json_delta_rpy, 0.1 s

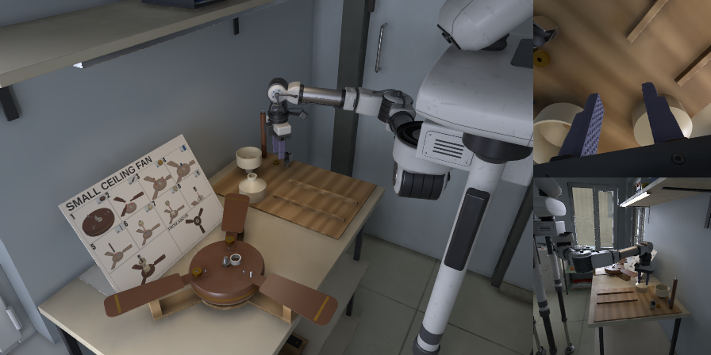R 738 -193 932, -1 0 -100, -81 59 0, 39. Base. Camera 102 836 1624, 46 -69 -55, -84 -54 -2

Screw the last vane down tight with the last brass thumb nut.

{"arm": {"position": {"x": 15.1, "y": -22.3, "z": -0.4}, "rotation": {"roll": 0.3, "pitch": -0.4, "yaw": -3.6}}}
